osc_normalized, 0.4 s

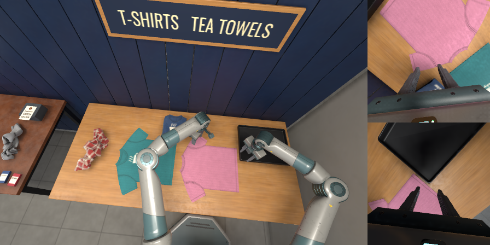R 644 -184 929, -1 0 -100, -83 -56 1, 59. L 712 137 938, -1 0 -100, -84 54 1, 60. Base. Camera 277 214 1970, 47 2 -88, 11 -99 4

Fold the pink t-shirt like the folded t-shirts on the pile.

[0.197, 0.088, -0.196, -0.001, 0.000, -0.361, 0.23, 0.225, -0.043, -0.219, 0.000, -0.001, 0.364, 0.24, 0.000, 0.000, 0.000]
